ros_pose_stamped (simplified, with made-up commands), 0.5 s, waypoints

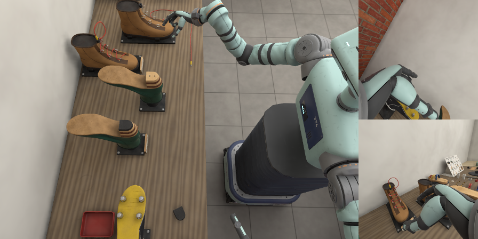R 593 -391 272, 68 39 -62, 50 -87 0, 39, tips 13 4 105, 13 75 106, 6 37 62. L 460 354 477, 68 -72 -13, -72 -69 5, 60, tips 13 11 103, 13 -88 104, 5 -36 62. Camera 542 336 1052, 0 -39 -92, -100 -1 0
right_pose: {position: {x: 0.5928, y: -0.3914, z: 0.2723}, orientation: {x: -0.868, y: -0.234, z: -0.423, w: 0.112}}
right_gripper: {position: 0.0390}
right_thumb: {thumb_x: 0.0126, thumb_y: 0.0040, thumb_z: 0.1046}
right_index: {index_x: 0.0131, index_y: 0.0746, index_z: 0.1056}
right_middle: {middle_x: 0.0056, middle_y: 0.0365, middle_z: 0.0619}
left_pose: {position: {x: 0.4597, y: 0.3545, z: 0.4773}, orientation: {x: 0.697, y: -0.283, z: 0.598, w: 0.276}}
left_gripper: {position: 0.0599}
left_thumb: {thumb_x: 0.0127, thumb_y: 0.0105, thumb_z: 0.1032}
left_index: {index_x: 0.0131, index_y: -0.0877, index_z: 0.1043}
left_middle: {middle_x: 0.0050, middle_y: -0.0363, middle_z: 0.0624}

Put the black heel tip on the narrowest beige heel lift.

right_pose: {position: {x: 0.5929, y: -0.3918, z: 0.2720}, orientation: {x: -0.868, y: -0.234, z: -0.423, w: 0.112}}
right_gripper: {position: 0.0393}
right_thumb: {thumb_x: 0.0128, thumb_y: 0.0037, thumb_z: 0.1046}
right_index: {index_x: 0.0132, index_y: 0.0748, index_z: 0.1056}
right_middle: {middle_x: 0.0056, middle_y: 0.0366, middle_z: 0.0612}
left_pose: {position: {x: 0.5570, y: 0.3678, z: 0.3406}, orientation: {x: 0.718, y: -0.314, z: 0.577, w: 0.229}}
left_gripper: {position: 0.0601}
left_thumb: {thumb_x: 0.0127, thumb_y: 0.0102, thumb_z: 0.1033}
left_index: {index_x: 0.0137, index_y: -0.0890, index_z: 0.1043}
left_middle: {middle_x: 0.0050, middle_y: -0.0363, middle_z: 0.0623}
